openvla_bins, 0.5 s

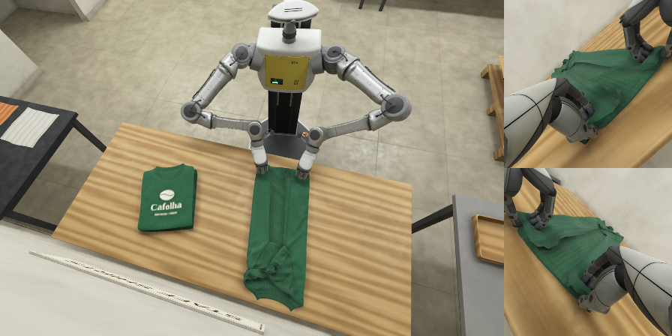R 61 4 1345, 8 55 83, 14 82 -56, 21, tips 15 26 134, 25 66 135, 7 62 136, -11 60 131. L 255 29 1320, 1 55 84, 44 -75 49, 19, tips 15 -30 135, 24 -68 136, 6 -63 135, -11 -65 131. Base. Camera 1220, -6 -45 -89

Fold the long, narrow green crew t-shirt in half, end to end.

128 128 128 128 128 128 0 129 134 128 128 122 128 128 126 128 128 123 128 128 128 128 128 128 128 0 129 121 128 128 135 127 128 134 128 128 135 128 128 128 128
